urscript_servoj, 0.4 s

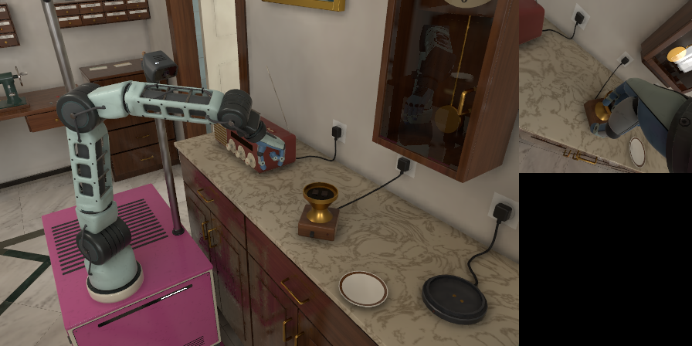R joints -29 3 21 93 22 54 -40, 579 397 217, 0 0 -100, 15 99 -1, 24, tips 13 14 104, 13 64 105, 5 37 63, -8 33 56, -17 33 50. Camera 1435 -145 755, -76 44 -49, 52 85 -4
servoj([-0.5010, 0.0485, 0.3697, 1.6205, 0.3776, 0.9479, -0.6916])
rq_move(180)
set_thumb([0.013, 0.014, 0.104])
set_index([0.013, 0.064, 0.105])
set_middle([0.005, 0.037, 0.063])
set_ring([-0.008, 0.033, 0.056])
set_little([-0.017, 0.033, 0.050])

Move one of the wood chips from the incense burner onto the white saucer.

servoj([-0.4867, 0.3524, 0.4351, 1.3264, 0.4407, 1.1872, -1.1547])
set_ring([-0.008, 0.034, 0.056])
